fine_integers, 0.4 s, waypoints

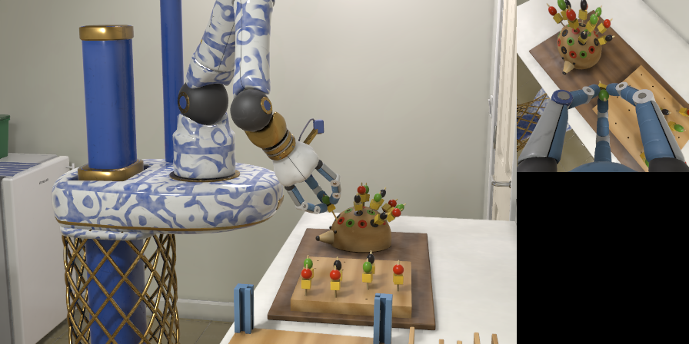R 363 -209 144, 46 48 -75, 44 -85 -28, 11, tips 0 -13 146, 13 7 146, -11 6 146. Base. Camera 558 -1656 503, -22 96 -20, 98 22 -1
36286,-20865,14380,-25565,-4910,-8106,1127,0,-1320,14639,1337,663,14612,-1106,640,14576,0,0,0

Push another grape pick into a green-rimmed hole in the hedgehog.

37333,-15391,12087,-23031,-4720,-8387,56,0,-736,14364,736,209,14325,-742,439,14409,-8,-15,0
